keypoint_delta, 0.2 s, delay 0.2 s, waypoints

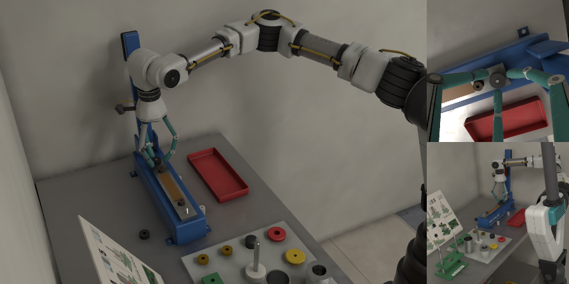R -173 819 1097, 1 100 0, 43 0 90, 34, tips 0 -24 199, 20 12 200, -20 12 199. Base. Camera 918, -1 57 82, 100 1 0

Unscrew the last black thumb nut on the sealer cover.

R500501500498501507502501495t500501500i500500500m500500500 B500500500
